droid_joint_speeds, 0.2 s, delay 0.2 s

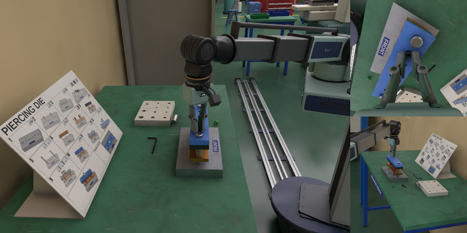R joints -61 100 163 163 0 -100 -80, 427 678 146, 0 0 -100, 64 77 0, 12. Torso joints 614. Base. Camera 175 1352 556, 39 -80 -46, -91 -42 -4

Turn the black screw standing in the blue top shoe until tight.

[0.00, 0.00, -0.002, -0.003, 0.00, 0.01, 0.38, 1.00, 0.000, 0.000, 0.000, 0.00]
